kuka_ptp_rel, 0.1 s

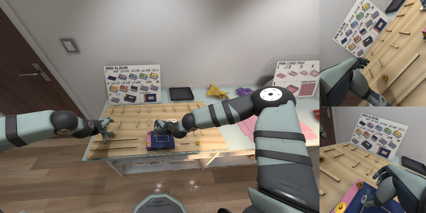R joints 116 25 49 122 23 31 3, 471 7 84, -2 53 -85, 100 2 -1, 19, tips 14 17 91, 14 61 92, 5 36 62, -9 34 55. L joints 136 54 43 131 56 19 -21, 458 247 117, -1 1 -100, -100 -1 1, 81, tips 13 25 94, 18 -104 95, 4 -105 96, -11 -105 93. Torso joints 680. Base. Camera 136 -4 615, 71 -4 -71, -6 -100 0

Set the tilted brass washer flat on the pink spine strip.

R: PTP_REL {A1 0.03, A2 -0.13, A3 0.03, A4 0.00, A5 0.20, A6 0.14, A7 0.37}
R: GRIP(19.3)
